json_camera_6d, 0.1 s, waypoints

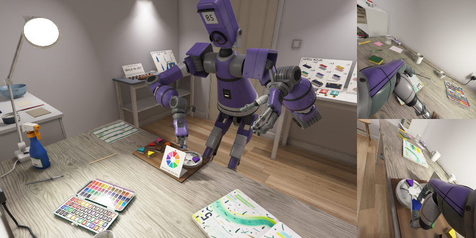R 26 139 1031, 0 91 40, 9 40 -91, 15, tips 17 25 107, 17 66 108, 6 44 64, -10 42 56. L 246 -3 710, -78 55 30, -7 -56 83, 96, tips 15 12 123, 21 -106 124, 4 -106 125, -13 -107 122. Base. Camera 1342, -1 -92 -40
{"right": {"position": [0.026, 0.139, 1.031], "rotation": [0.996, -0.042, 0.084, 0.094, 0.402, -0.911], "gripper": 0.015, "thumb": [0.017, 0.025, 0.107], "index": [0.017, 0.066, 0.108], "middle": [0.006, 0.044, 0.064], "ring": [-0.010, 0.042, 0.056]}, "left": {"position": [0.246, -0.003, 0.710], "rotation": [-0.627, -0.621, -0.470, -0.070, -0.556, 0.828], "gripper": 0.096, "thumb": [0.015, 0.012, 0.123], "index": [0.021, -0.106, 0.124], "middle": [0.004, -0.106, 0.125], "ring": [-0.013, -0.107, 0.122]}, "base": [0.000, 0.000, 0.000]}

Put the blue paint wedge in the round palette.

{"right": {"position": [0.032, 0.140, 1.025], "rotation": [0.969, -0.112, 0.222, 0.249, 0.382, -0.890], "gripper": 0.000, "thumb": [0.017, 0.031, 0.104], "index": [0.018, 0.058, 0.105], "middle": [0.006, 0.045, 0.064], "ring": [-0.010, 0.042, 0.056]}, "left": {"position": [0.247, -0.004, 0.710], "rotation": [-0.628, -0.620, -0.471, -0.070, -0.557, 0.827], "gripper": 0.096, "thumb": [0.015, 0.012, 0.123], "index": [0.021, -0.106, 0.124], "middle": [0.004, -0.106, 0.125], "ring": [-0.013, -0.107, 0.122]}, "base": [-0.001, 0.000, 0.000]}
